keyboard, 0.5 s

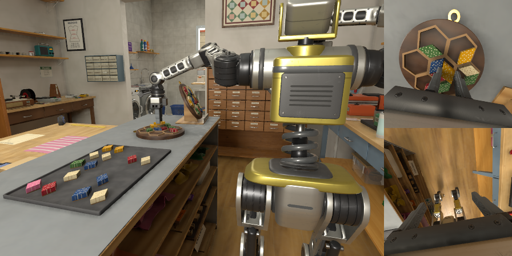R 515 18 1045, 0 100 0, 96 0 -29, 110. L -170 248 1190, 0 100 0, 15 0 99, 29. Base. Camera 313, 0 24 97, 100 1 0

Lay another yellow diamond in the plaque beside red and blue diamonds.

L> f13 w1 e1 x9
